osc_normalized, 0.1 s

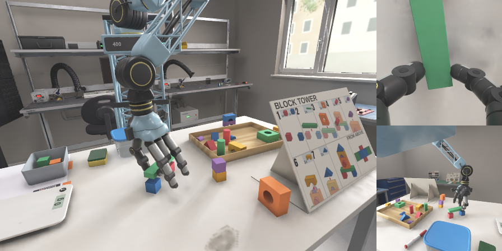R 613 69 76, -3 7 -100, 67 74 3, 31, tips 0 -30 175, 30 96 176, 0 24 177, -30 98 175. Camera 1123 102 376, -94 15 -32, 17 99 -4

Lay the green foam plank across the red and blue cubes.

[0.003, 0.000, -0.014, 0.009, 0.004, 0.007, 0.79, 0.000, 0.000, 0.000, 0.000, 0.000, 0.000, 0.000, 0.000, 0.000, 0.000, 0.000, 0.000]
